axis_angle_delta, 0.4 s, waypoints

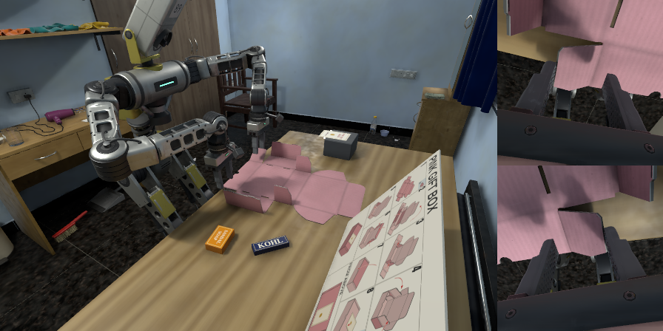R 404 -122 55, 0 7 -100, -2 -100 -7, 51. L 409 140 55, 0 -7 -100, -1 -100 7, 51. Base. Camera 835 -734 528, -42 76 -49, 89 45 -6

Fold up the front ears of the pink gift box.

right position: 0.1 5.5 1.1; rotation: 1.00 -0.05 0.02 5.9; gripper: 5.0
left position: -0.1 -5.5 1.2; rotation: -1.00 0.00 -0.02 6.2; gripper: 5.0
base: 0.0 0.0 0.0
